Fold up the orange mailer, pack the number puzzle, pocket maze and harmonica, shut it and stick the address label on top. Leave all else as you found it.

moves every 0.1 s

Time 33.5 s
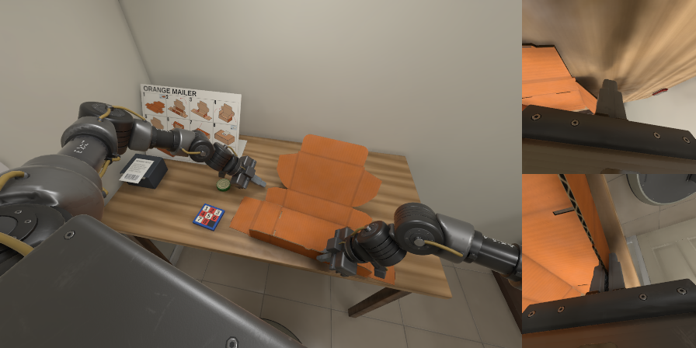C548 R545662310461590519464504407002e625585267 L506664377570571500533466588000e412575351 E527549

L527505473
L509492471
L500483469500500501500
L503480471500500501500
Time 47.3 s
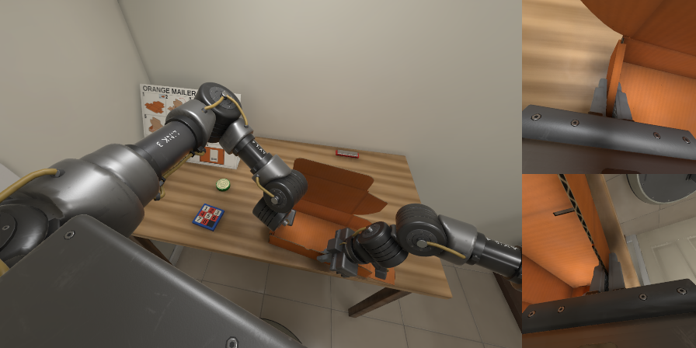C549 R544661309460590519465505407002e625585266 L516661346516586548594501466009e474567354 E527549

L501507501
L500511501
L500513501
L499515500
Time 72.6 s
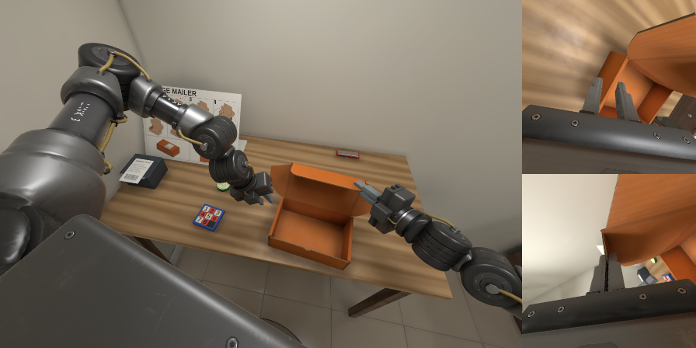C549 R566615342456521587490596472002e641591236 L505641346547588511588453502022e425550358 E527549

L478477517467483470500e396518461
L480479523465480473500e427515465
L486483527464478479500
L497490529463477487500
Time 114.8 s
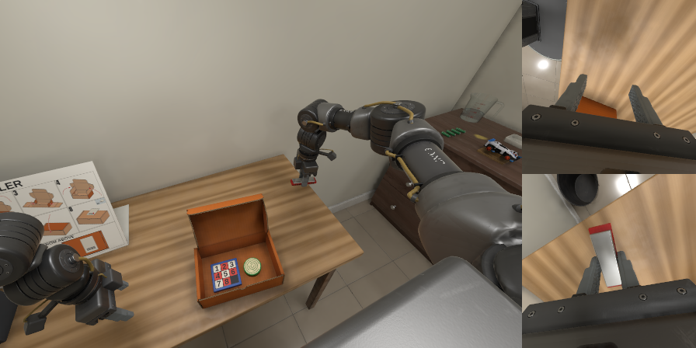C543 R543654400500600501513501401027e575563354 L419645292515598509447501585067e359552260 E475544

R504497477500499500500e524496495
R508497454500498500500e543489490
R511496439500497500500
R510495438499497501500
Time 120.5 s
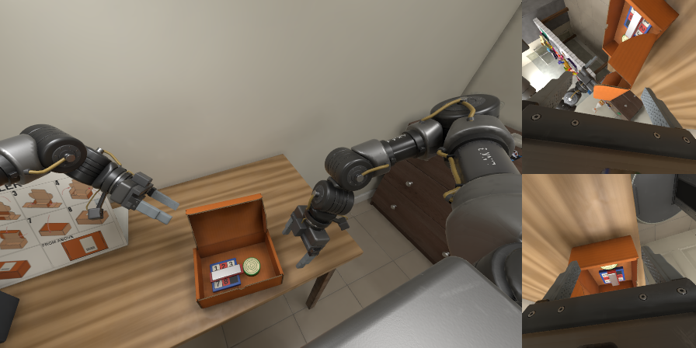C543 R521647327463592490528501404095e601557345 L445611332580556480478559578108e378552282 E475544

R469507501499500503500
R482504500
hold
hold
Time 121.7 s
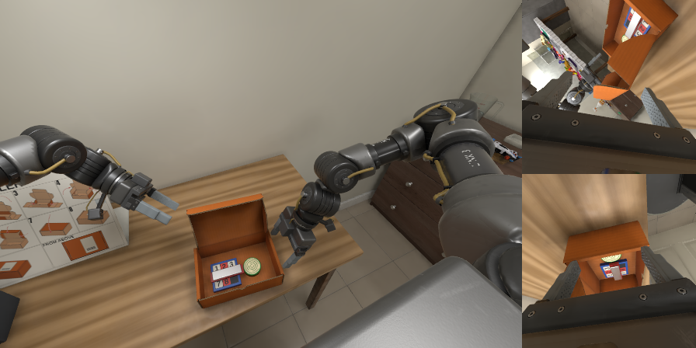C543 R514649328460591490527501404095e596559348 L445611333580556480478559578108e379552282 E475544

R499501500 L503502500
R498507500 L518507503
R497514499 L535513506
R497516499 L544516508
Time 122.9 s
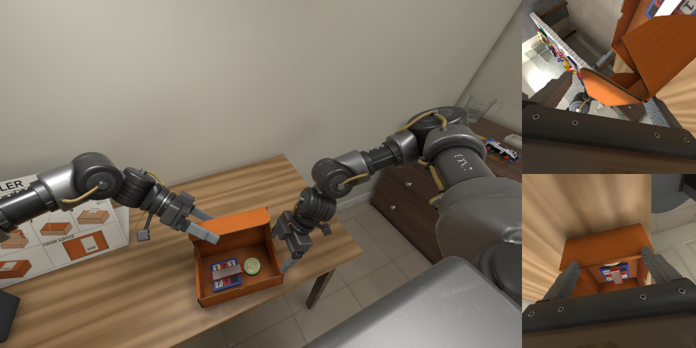C543 R512654328460591489528501404095e595564348 L473619324582554482478559578107e381568283 E475544

L505511478500498497467
L503515486502498497500
L501517492504498498500
L500518495510499501500
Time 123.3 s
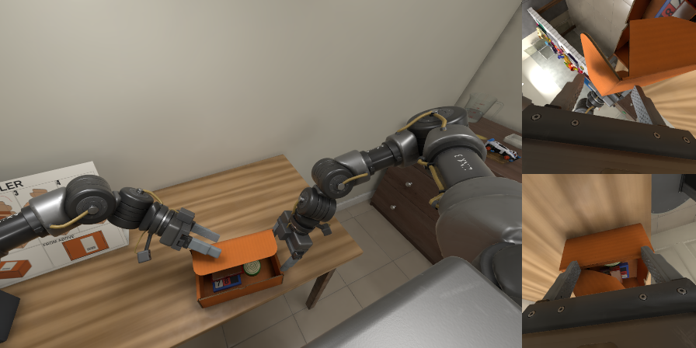C543 R512654328460591489528501404095e595564348 L474624317584552487478557579074e377575277 E475544

L502520494516500504500
L504522493525500507500
L505524491531500510500e489508486
L504524493530501512500
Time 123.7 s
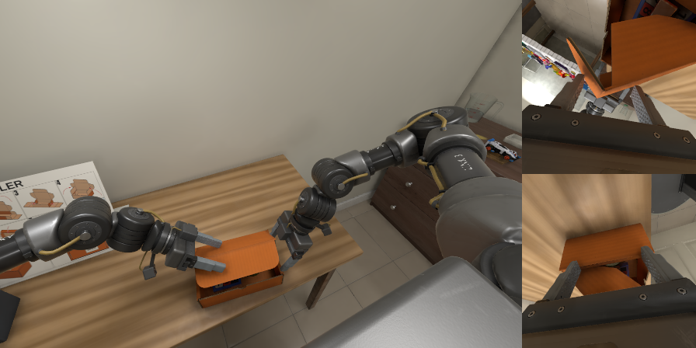C543 R512654328460591489528501404095e595563348 L476633314580560504474528592074e373579272 E475544

L503523496525501513500
L502521501518501512500
L501519503514500510500
L500517504510500509500
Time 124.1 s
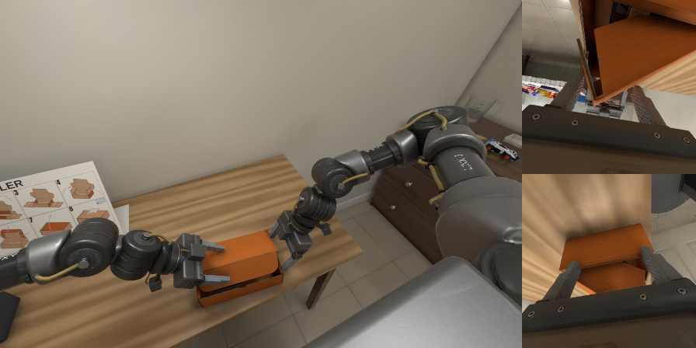C543 R512654328460591489528501404095e595563348 L477639313571568520473499596074e373582271 E475544

L500516504508499508500
L501513502505499507500
L502511501502499506500
L503510499500499506500
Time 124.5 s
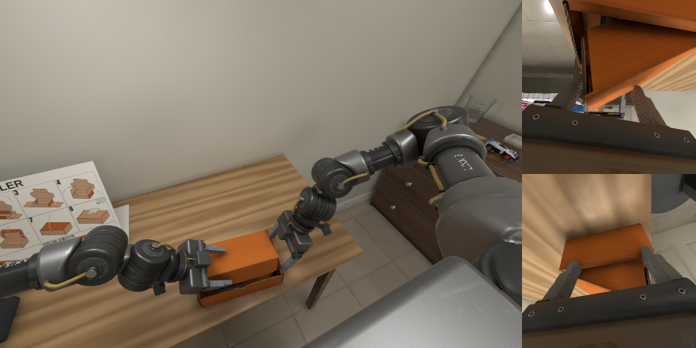C543 R512654328460591489528501404095e595563349 L477645313562573529473486595075e376583273 E475544

L505510498498499505500
L505510496496500503500
L503509496493500501500
L501509497492500501500
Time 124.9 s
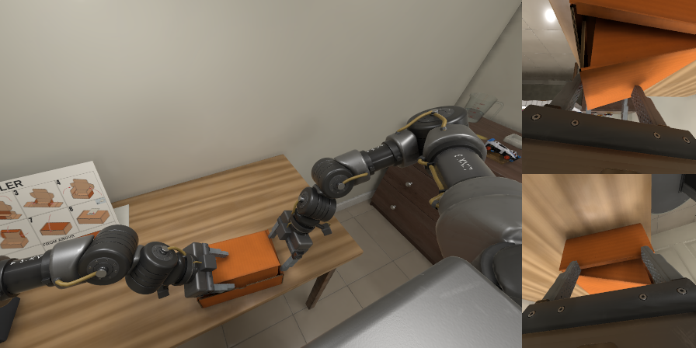C543 R512654328460591489528501404095e594563348 L479648312558577527473487595075e379583275 E475544

L500508499490500500500
L500507501484500497500
L500505503478500494504
L499504504478500494500
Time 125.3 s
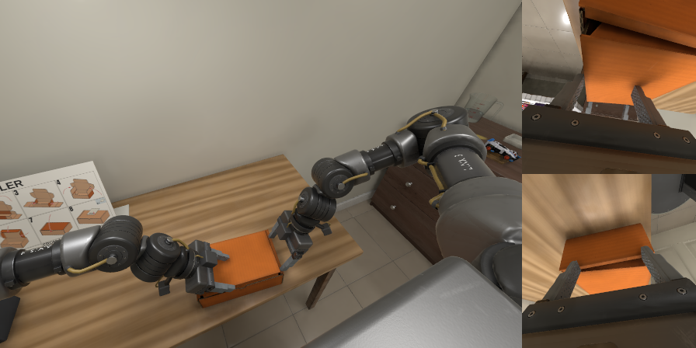C543 R512654328460591489528501404095e595563349 L479650311561578513473505596076e381582278 E475544

L500505502482500495510e508496508
L500504500
L500501498495500499500
L495487496
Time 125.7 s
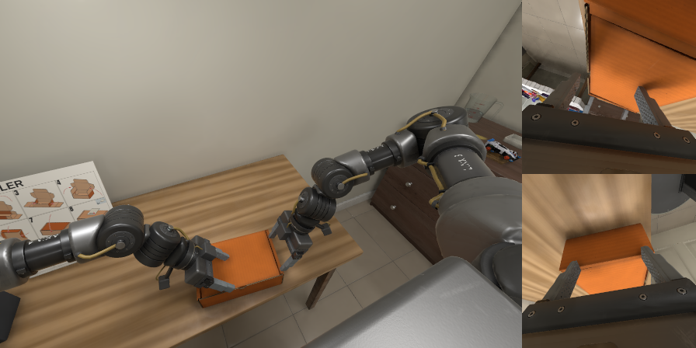C543 R512654328460591489528501404095e594563349 L479650311564577502473519594086e383581280 E475544

L490473495
L491474498
hold
hold
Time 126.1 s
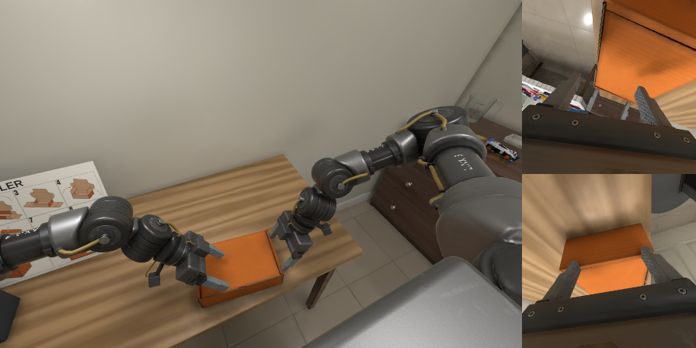C543 R512654328460591489528501404095e595563349 L476642310564577501473521594086e380576279 E475544

hold
hold
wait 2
L500500502
hold
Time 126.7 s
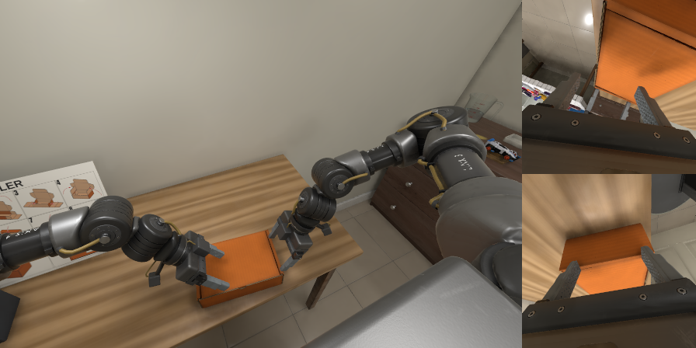C543 R512654328460591489528501404095e595563348 L476642310564577500474521594086e380576279 E475544

hold
hold
R503495501 L489494487498499510482
R509480503501499501481e515482496 L478486473497498519466
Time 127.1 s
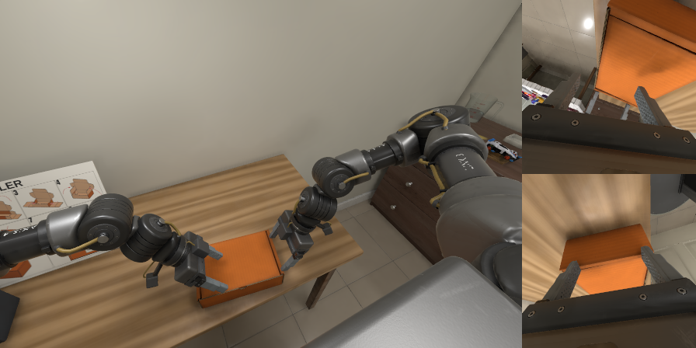C543 R513652328460591489528501404095e595563348 L474641306558582500471521594086e380574279 E475544

R518462509504494513500 L473480466496498524500
R527451512507489525467 L474481465496498524460
R531450514509486531500 L476482466496498524467
R528456514508487529500 L478483469497498522469e522457517
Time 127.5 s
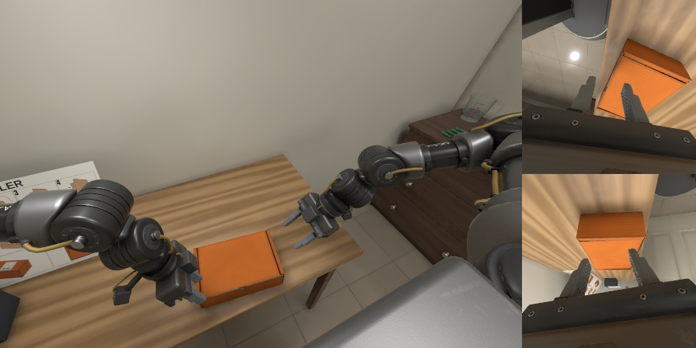C543 R522634333436576489538520410060e620557332 L464633294530595497463514592034e383557285 E475544

R516472510505492519500 L476485473497498520500e525453516
R504488506 L476487477497498518500e527451514
R498498501501499502500 L483492485498499512500e521465509
L493497493
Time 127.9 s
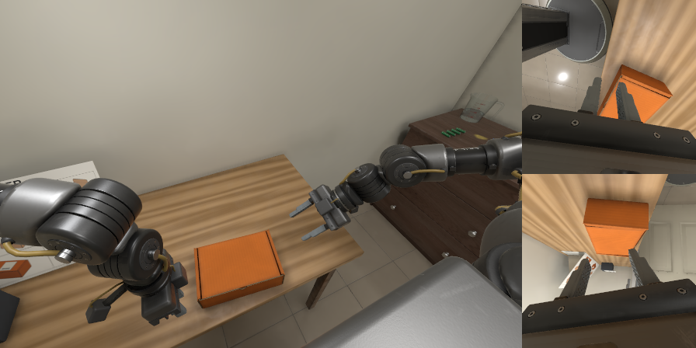C543 R526629334428568488540527412060e630556322 L457629286510599495459508591025e393540290 E475544

R501499500 L500499498499500501500
L501500499
hold
hold
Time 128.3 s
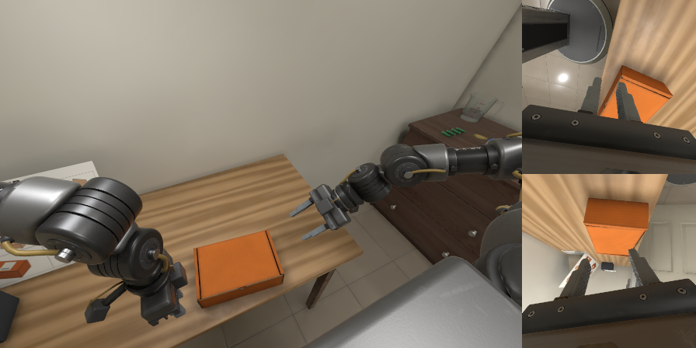C543 R526629334428568488540527412060e630557322 L457629286510599495459509591025e393539290 E475544

hold
R501501499 L501500499
hold
hold
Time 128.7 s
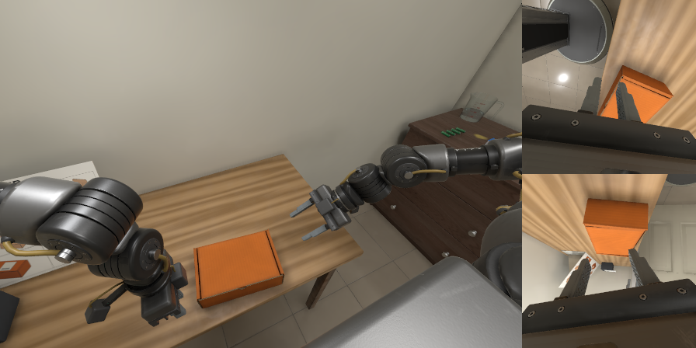C543 R526629334428568488540527412060e630557322 L457629285510599495459509591025e393539290 E475544

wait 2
B500500504
L500500499 B500500512
B500500522
R498500500 B500500531
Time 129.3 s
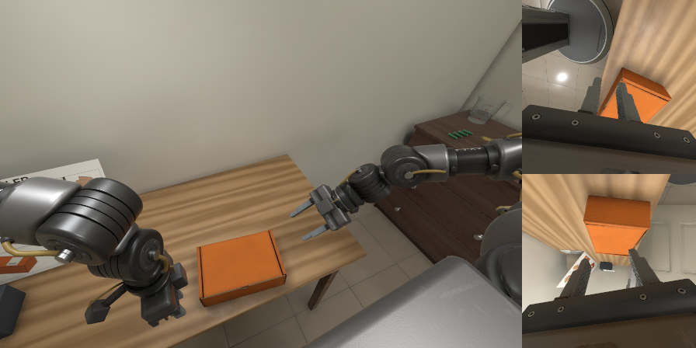C543 R526630334428568488540527412060e630557322 L457628285510599495459509591025e393539290 E475544

B500500540
B500500548
L499500499 B500500556
R499500500 B500500562
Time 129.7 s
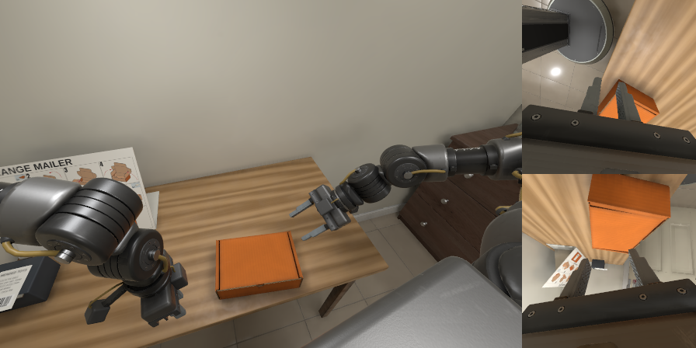C543 R526630334428568488540527412060e630557322 L457629285510599495459509591025e393539290 E475544

B500500568
L499500500500499500500 B500500573
B501500578
B501500582
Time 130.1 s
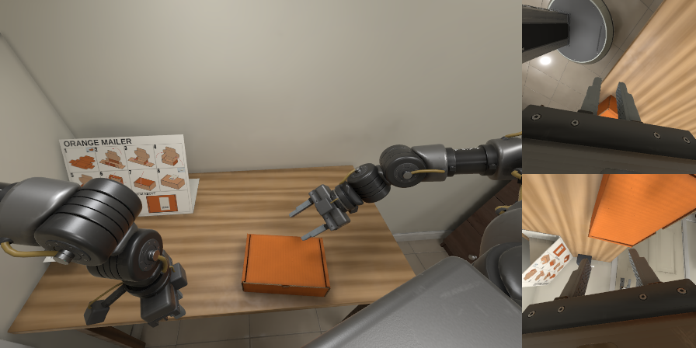C543 R525630334428568488540527412060e627557326 L457629285510599495458509590025e391539287 E475544

B500500584
B500500586
B500500586
B501500587
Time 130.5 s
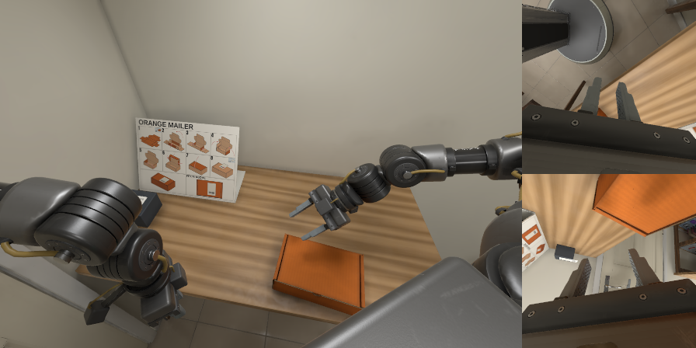C543 R525630334428568488540527412060e630557322 L457628285510599495458509590025e393539290 E475544

B500500586
B500500585
B500500580
B501500575
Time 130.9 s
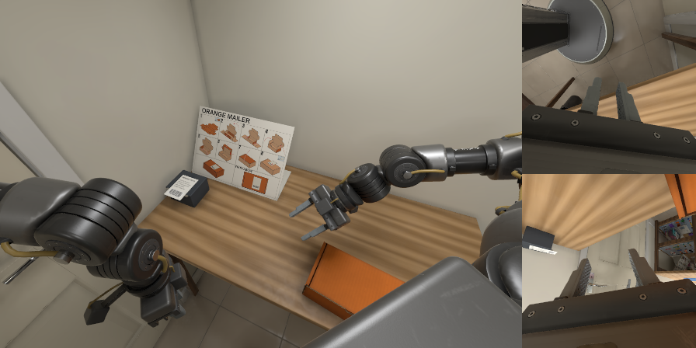C543 R525630334428568488540527412060e627557326 L457629285510599495458509590025e391539287 E475544

B501500570
B500500565
B500500559
B500500552
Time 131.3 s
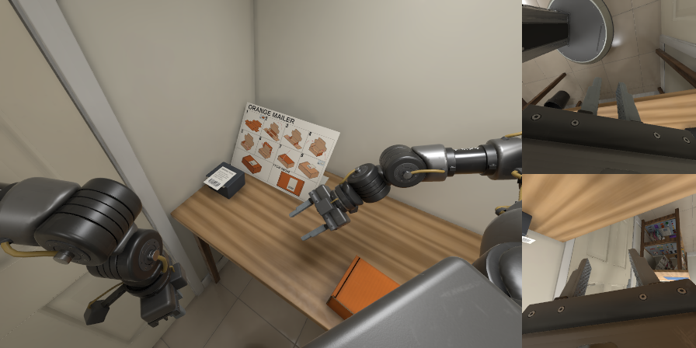C543 R525630334428568488540527412060e630557322 L457629285510599495458509590025e393539290 E475544

B501500543
B500500535
R501500500 B500500526
L501500500 B500500517
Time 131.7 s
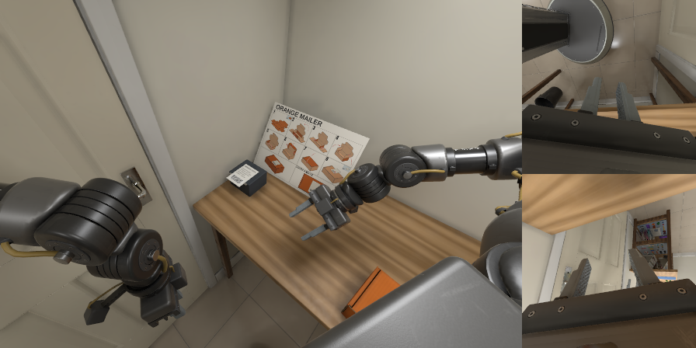C543 R526630334428568488540527412060e629557323 L457629285510599495458509590025e393539289 E475544

R502499499 L501500500500501500500
L501500500
R501500500
hold
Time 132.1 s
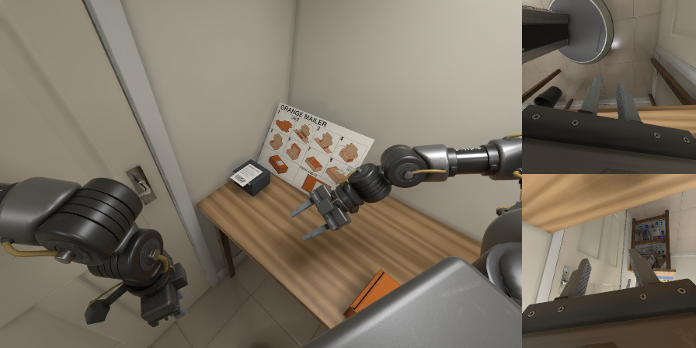C543 R526629334428568488540527412060e630557322 L457629285510599495459509591025e393539290 E475544

hold
hold
R482505517511511497493
R465510535523523494486
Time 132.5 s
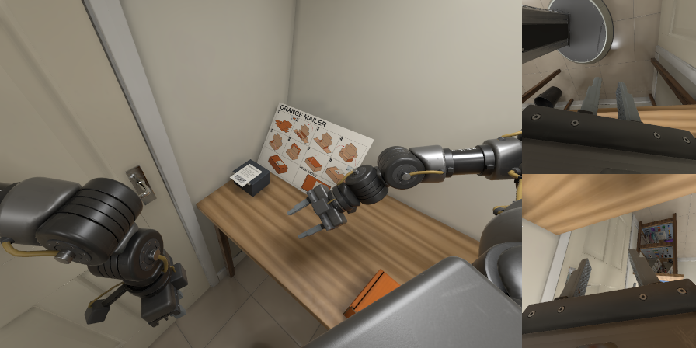C543 R524630336428569494536531412060e629557323 L457629285510599495459509591025e393539290 E475544

R454511545530529493500
R455510547530530493500
R464507537524525494500e441524541
R481503519514514497500e461509525
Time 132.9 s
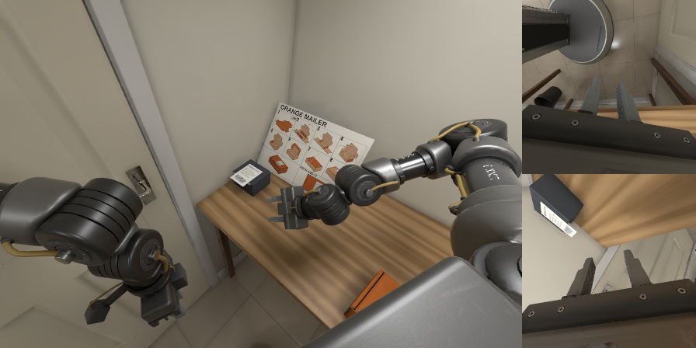C543 R508634353442568545509560420046e609566339 L457629285510599495459509591025e393539290 E475544

R496500505505505499500e483495511
R501499501502502500494e494493506
R498500503503503500500e489498506
R493502506504504499500
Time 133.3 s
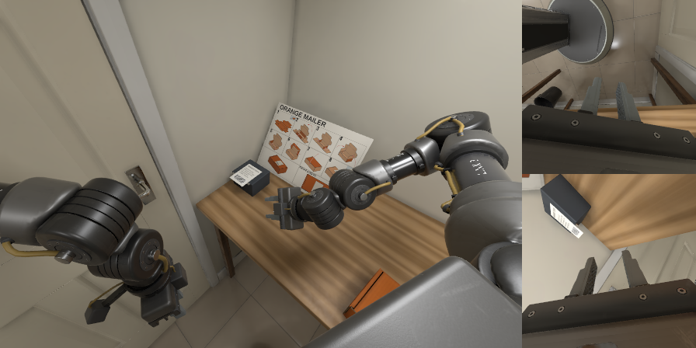C543 R505635355446565553505565424040e603564344 L457628285510599495459509591025e393539290 E475544

R490502508505505498500
R491502509505505498500
R492502508506505499500
R493501508506505499500
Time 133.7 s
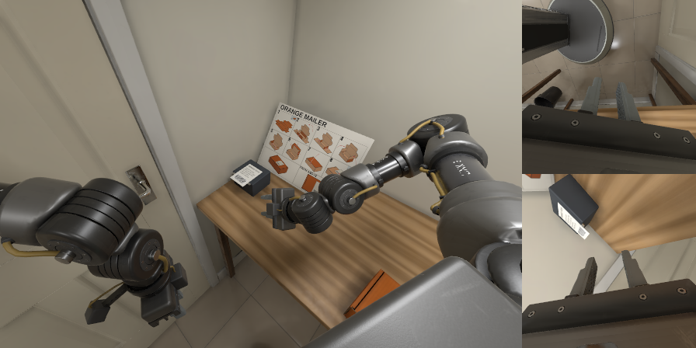C543 R502636358451563561501570429040e597567346 L457629285510599495459509591025e393539290 E475544

R493501508506506499500
R491500509505506499500
R489502507505505499500
R487501506505505500500e469505510
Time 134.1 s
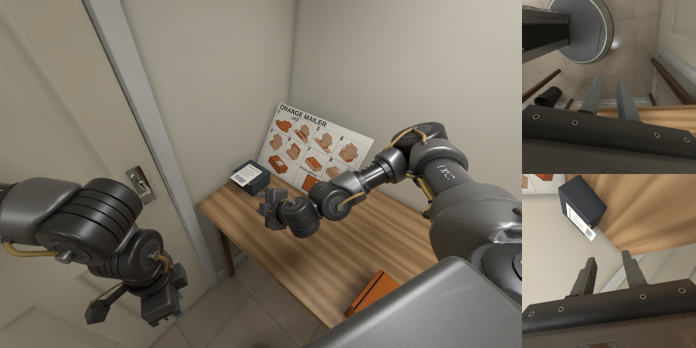C543 R499636361456559567498574433040e591573347 L457629285510599495459509591025e393539290 E475544

R490504506505506499494e450489518
R491504511507508498500e418458525
R490502518510509497500e420458519
R487499520512510497500e443481509
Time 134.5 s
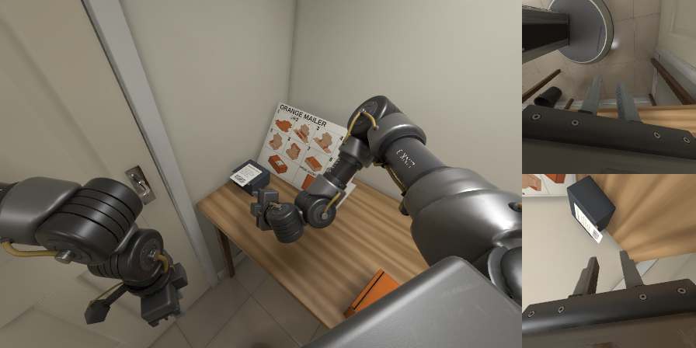C543 R495637365464554576494580440034e565562355 L457628285510599495459509591025e393539290 E475544

R486502516511511497500e467513500
R487503514510511498495e477524498
R482506521513514497500e471534494
R472506530518518496495e458543487
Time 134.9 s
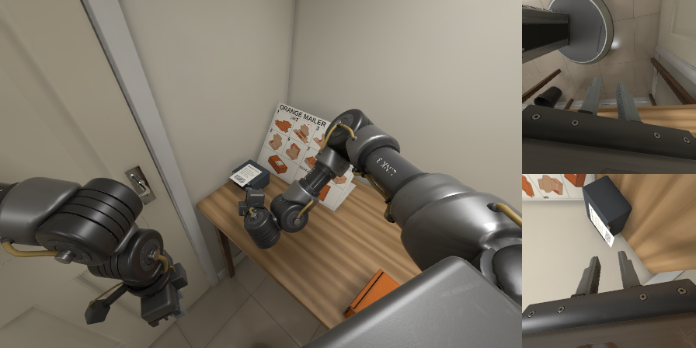C543 R488639374482539590488590458024e553569355 L457629285510599495459509591025e392539290 E475544

R465508534522522494500e446547482
R464508532522522494500
R475505522516516496500
R489501510508508499500
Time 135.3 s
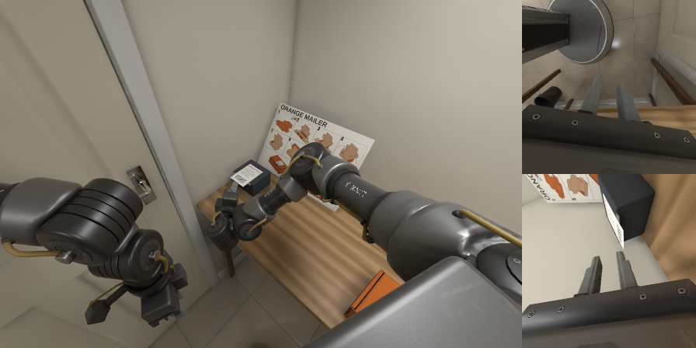C543 R477642385508516598487598485024e534586347 L457629285510599495459509591025e394539290 E475544

R499499502
hold
hold
R500507508
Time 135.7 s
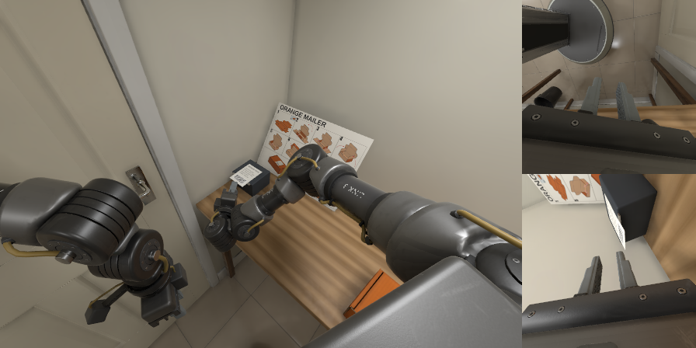C543 R477642385508516598487598486024e532587346 L457629285510599495459509591025e393539290 E475544

R501514515
R502518519
R502517518
R502514517
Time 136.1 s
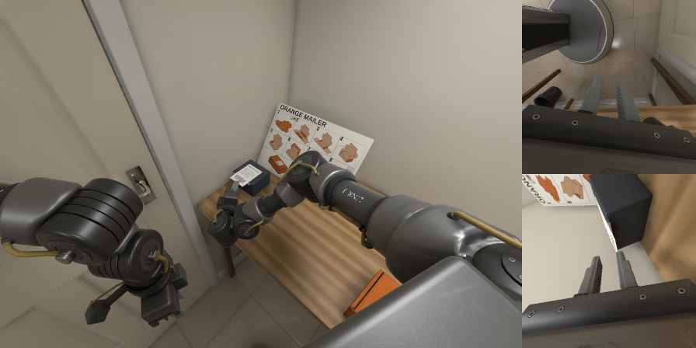C543 R478649392508515598487598486024e532591344 L457629285510599495459509591025e393539290 E475544

R501511516
R501507516
R501504515
R502503514
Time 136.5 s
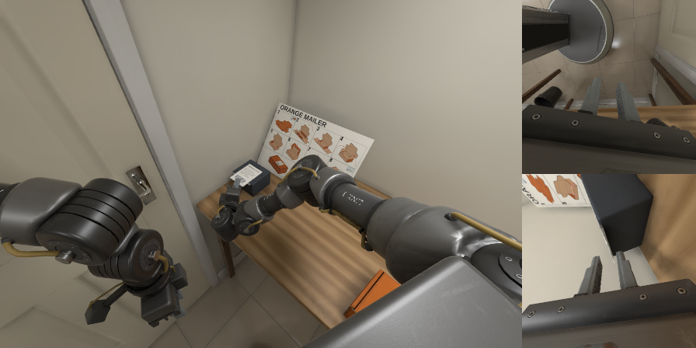C543 R478651399508515598487598486024e533593343 L457629285510599495459509591025e393539290 E475544

R501503511
R501502507
hold
hold
R500499500500500500476
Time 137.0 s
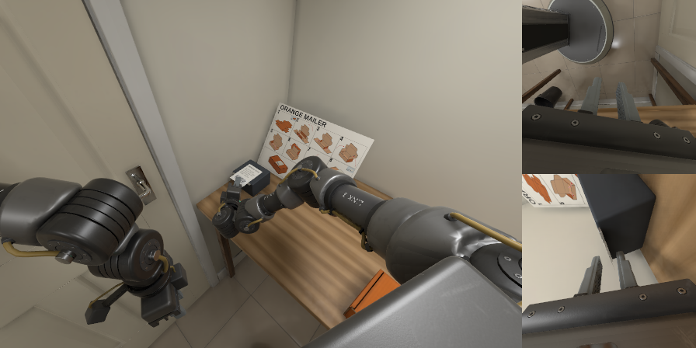C543 R478652401508516598487598486024e533594343 L457629285510599495459509591025e393539290 E475544

hold
hold
hold
hold
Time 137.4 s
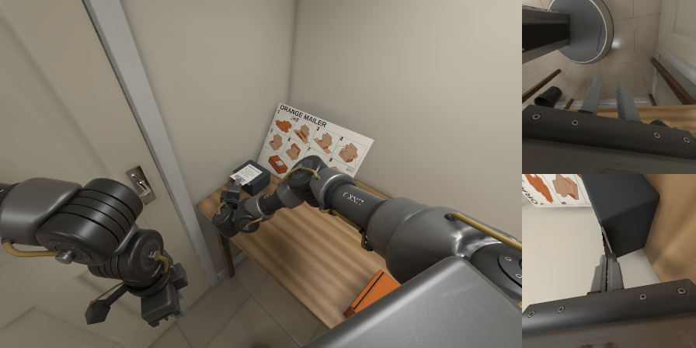C543 R478651401509515599487598486000e533593343 L457629285510599495459509591025e393539290 E475544

hold
R500501500
R500491500
R500480500
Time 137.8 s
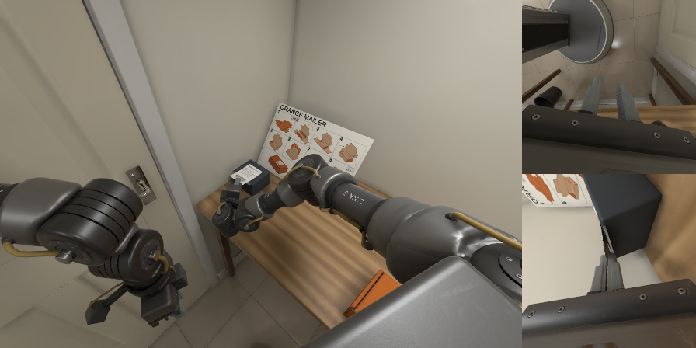C543 R479651401508515598487598486000e533593344 L457629285510599495459509591025e393539290 E475544

R499471498
R496471495
R492473491
R489476489
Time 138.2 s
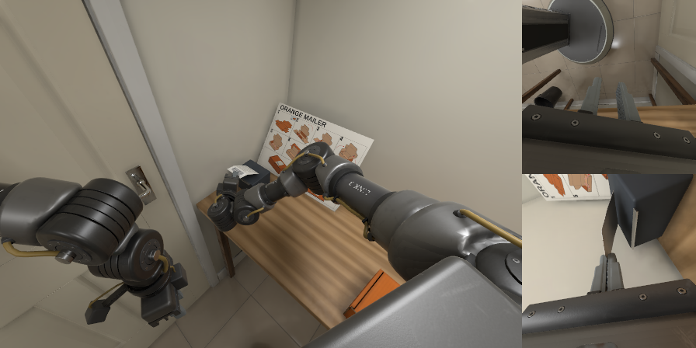C543 R477640400508516598487598486000e535586347 L457629285510599495459509591025e393539290 E475544

R492485492
R496493497
hold
hold
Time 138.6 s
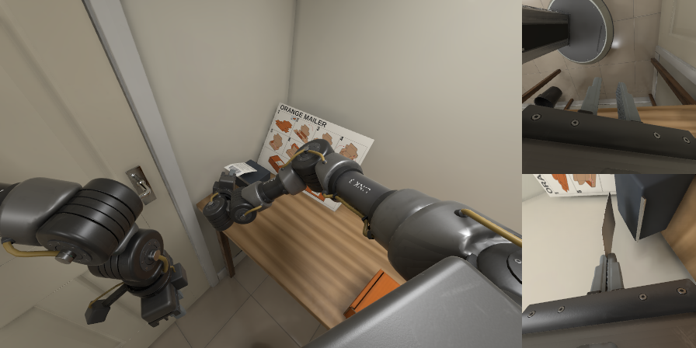C543 R475636398508516598487598486000e535585348 L457629285510599495459509591025e393539290 E475544

hold
R502496483497491492500
R503492466494482485500
R505490456492477481500
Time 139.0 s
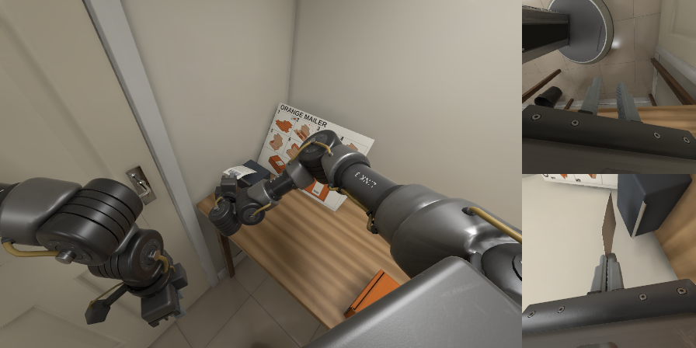C543 R476634389496520598502598480000e539580350 L457629285510599495459509591025e393539290 E475544

R506490457492477481500
R505491458492478482500
R504491460492478482500
R503492462492479483500
